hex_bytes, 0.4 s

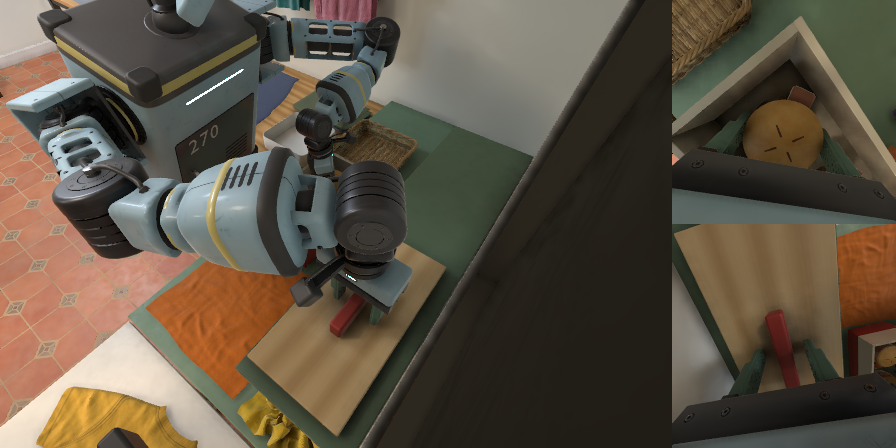R 37 454 222, 0 100 0, -79 0 61, 54. L -3 700 726, 22 98 1, 5 0 -100, 89. Base. Camera 817, 1 78 63, 100 -1 0

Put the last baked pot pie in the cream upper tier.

8008008008008008009657FE7FF8147EC8167FC173800800800
